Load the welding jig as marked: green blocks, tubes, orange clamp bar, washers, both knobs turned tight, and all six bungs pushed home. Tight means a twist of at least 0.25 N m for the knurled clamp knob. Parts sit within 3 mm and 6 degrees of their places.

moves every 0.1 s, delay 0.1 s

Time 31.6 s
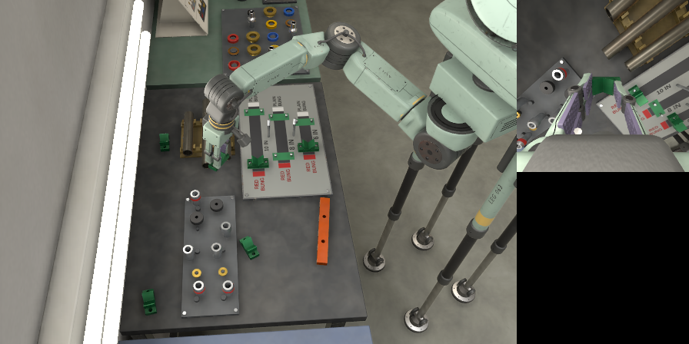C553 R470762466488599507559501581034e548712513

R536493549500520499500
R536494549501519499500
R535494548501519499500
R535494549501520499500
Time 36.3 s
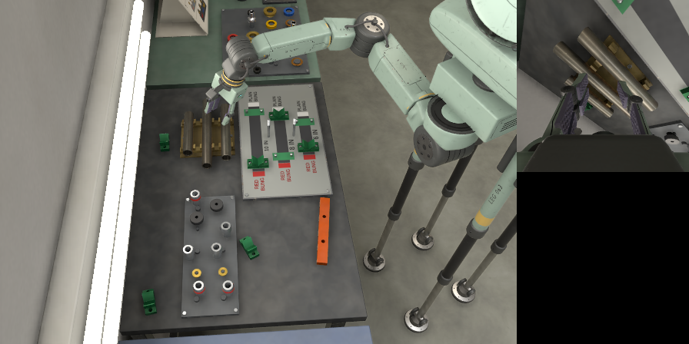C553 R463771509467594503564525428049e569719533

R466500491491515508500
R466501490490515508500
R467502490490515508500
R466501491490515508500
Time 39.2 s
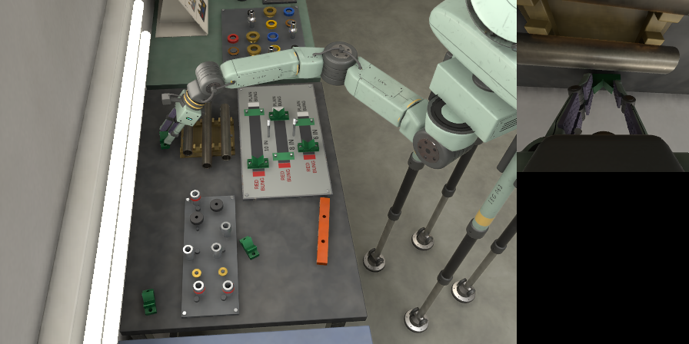C553 R429778500445583491518502402034e552732523

R516473508503483495500
R521481511503482495500
R526489514502481495500
R529496516501482495500
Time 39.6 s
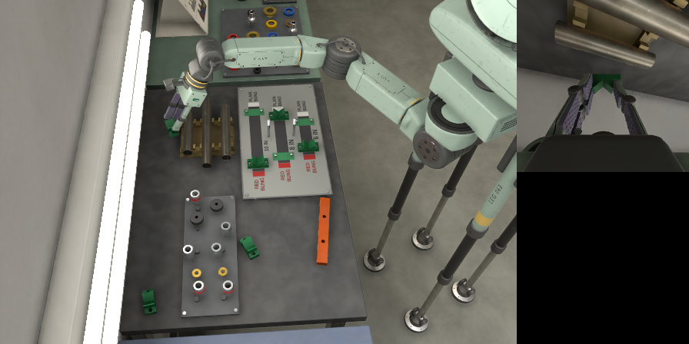C553 R436769503453587483539503408034e553729524

R530498516501482496500
R532500517501481497500
R532500516500480497500
R532500516499480497500
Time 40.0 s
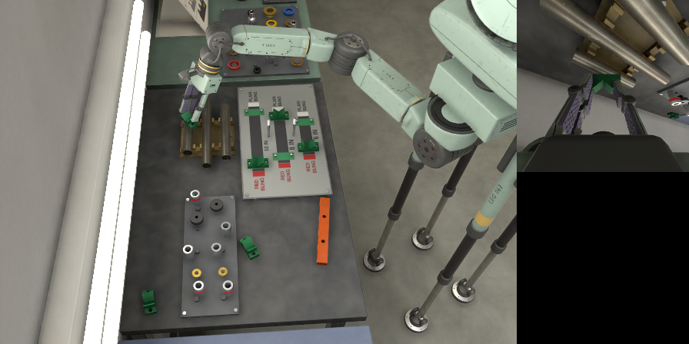C553 R449768511464589473564502424034e561730529

R531500517499481497500
R531501517499481498500
R532501517498481499500
R532501517497481499500
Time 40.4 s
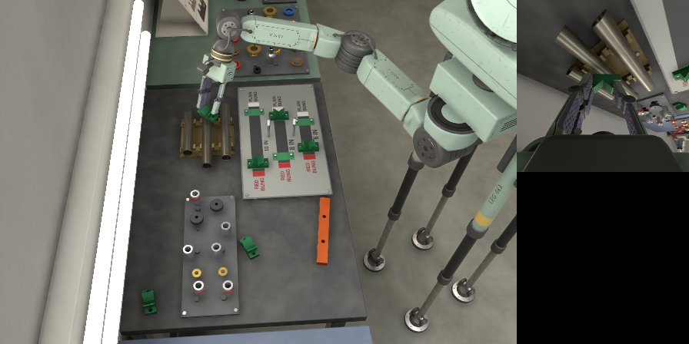C553 R462768517476590463583499444034e566732533

R531500517497481500500
R531500516497481500500
R532501517496481500500
R530503516495481501500
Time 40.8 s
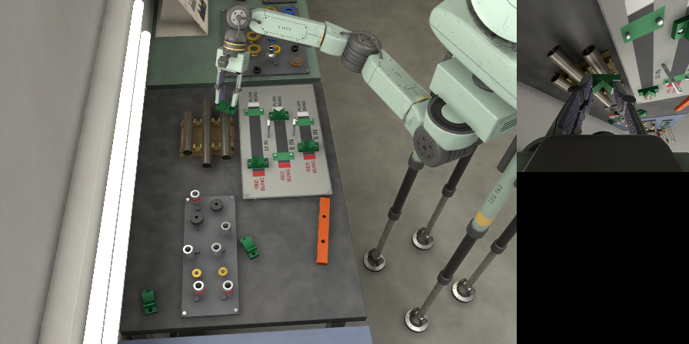C553 R475768524487588454595498468034e570735535

R529507516495481501500
R527512514494482502500
R525516513494483502500e506504503
R519515510495486502500e504498502
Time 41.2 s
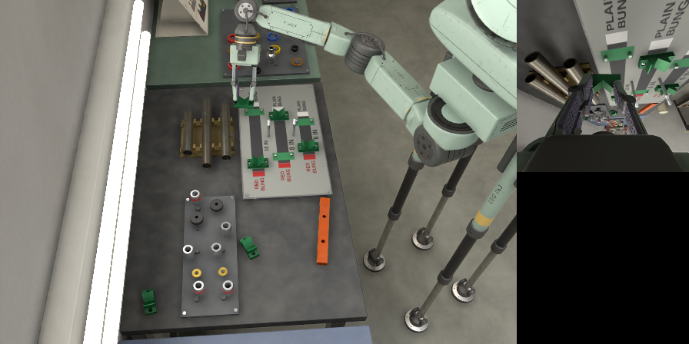C553 R487771531497584445600499494034e573738537

R513510507497490501500e502497501
R507506503
hold
hold
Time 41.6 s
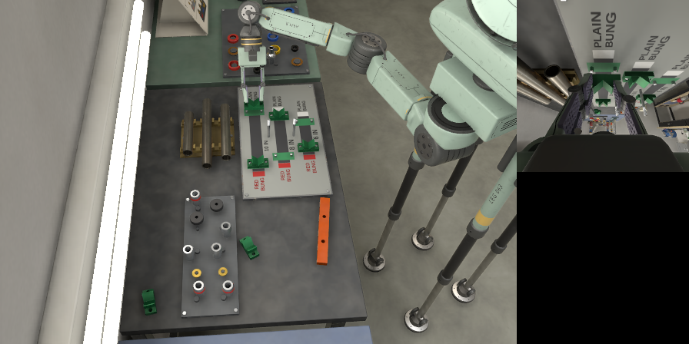C553 R492775533503581442600500506034e574738537

R499500500500500500500
hold
hold
R500504500
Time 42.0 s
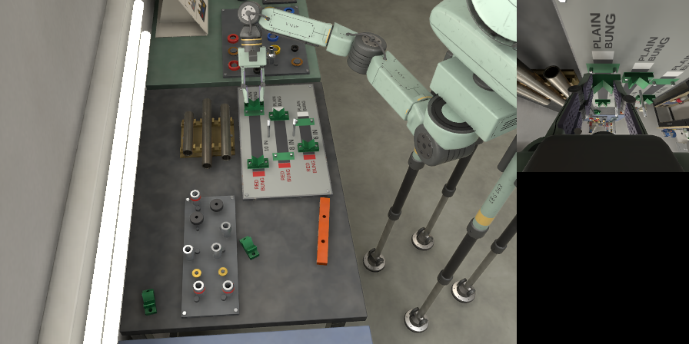C553 R492775533503581442600500506034e574738537

R500508500
R499512500
R499512500
R500510500
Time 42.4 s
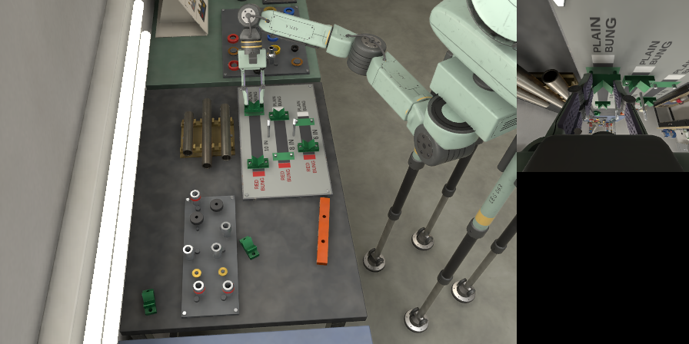C553 R491779533503581442600500506034e574740537

R500507500
R500503500
hold
hold
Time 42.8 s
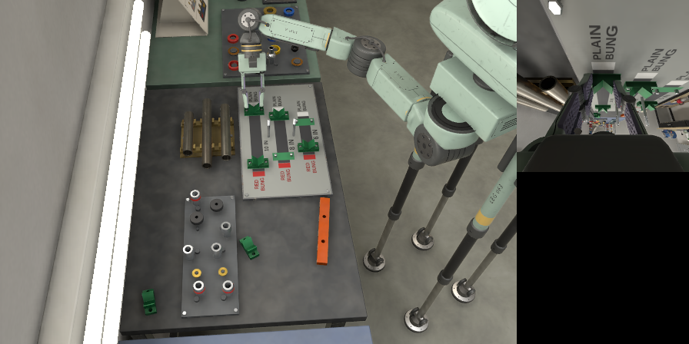C553 R491781533503581442600500506034e574740537

R500500500500500500515
hold
R500498500
R500496500
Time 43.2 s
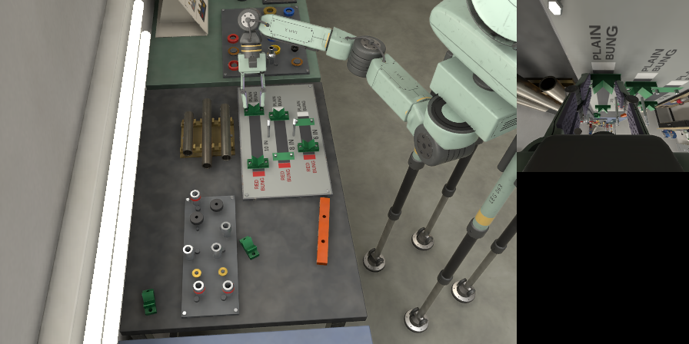C553 R491781533503581442600500506048e574740537

R500492499
R499488496501499501500
R494483484502496504500
R489482471503493508500
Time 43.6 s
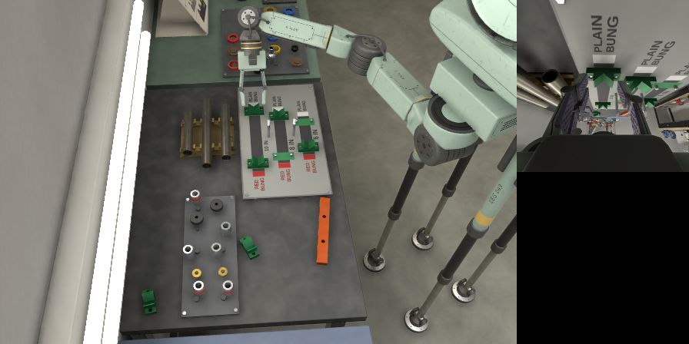C553 R491776531502582443600502508049e574738537

R484485457503489511500
R481489450504488513500
R479493445505487514500
R479495445505487515500
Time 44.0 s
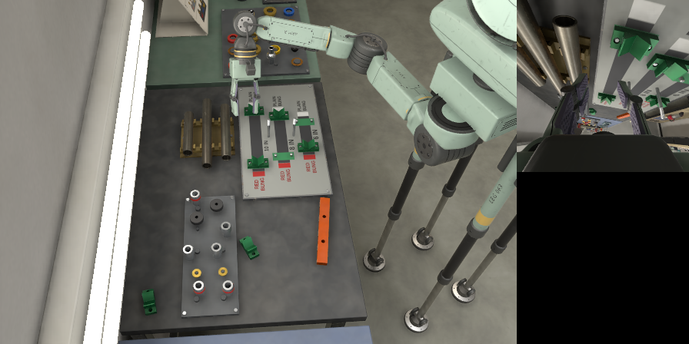C553 R483771511497586448595518524049e573738537

R479496443505486515500e490499495
R479496444505486514500
R479496444506486513500
R479496445506487513500
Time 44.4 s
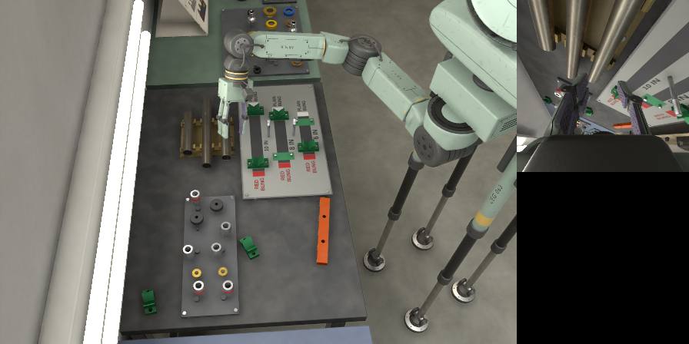C553 R476770491490588453585532542049e569737535

R479497444507486513500
R479497443507486513500
R479497445507486513500
R479497445508486513500
